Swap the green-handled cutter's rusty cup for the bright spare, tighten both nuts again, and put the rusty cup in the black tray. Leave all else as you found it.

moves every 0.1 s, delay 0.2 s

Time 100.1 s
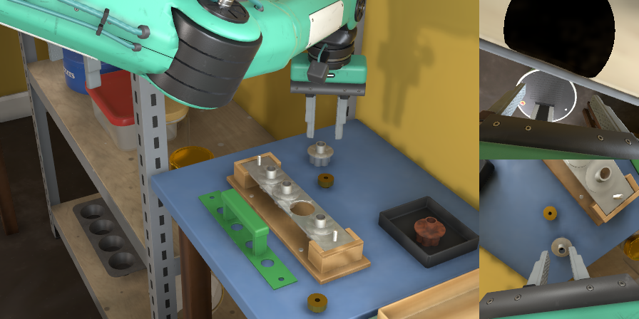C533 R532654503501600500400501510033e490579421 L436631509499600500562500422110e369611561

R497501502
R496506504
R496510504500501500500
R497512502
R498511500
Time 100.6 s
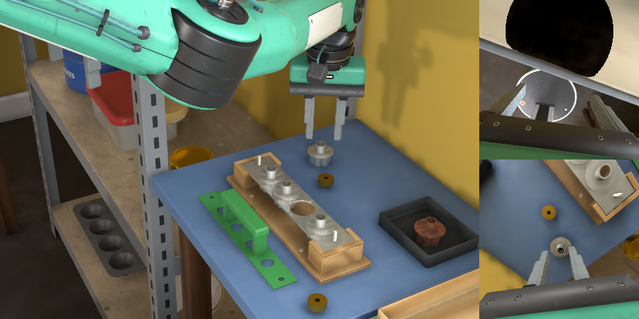C533 R531656504500600500400500510033e489580422 L436631509499600500562500422110e368611561

R499509499
R499504500
hold
hold
R499499500500500500476
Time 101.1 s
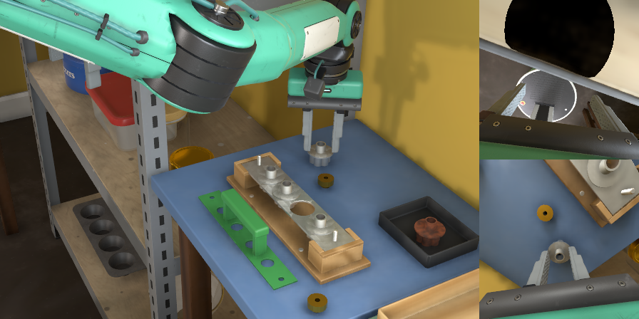C533 R531661504500600500401500510033e488582424 L437631509499600500562500422110e368611561

hold
hold
hold
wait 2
R498493500500497500500
R498486498500494500500
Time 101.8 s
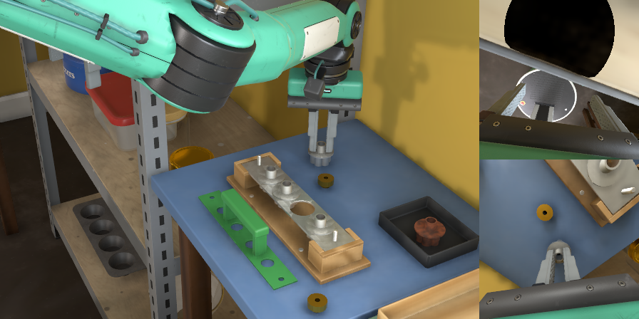C533 R531661504500600500401500510015e488582424 L436631509499600500562500422110e369611561

R499479490500490500500
R500475479500487500500
R497475465500484500500
R493478453500482500500
R489485446500481500500
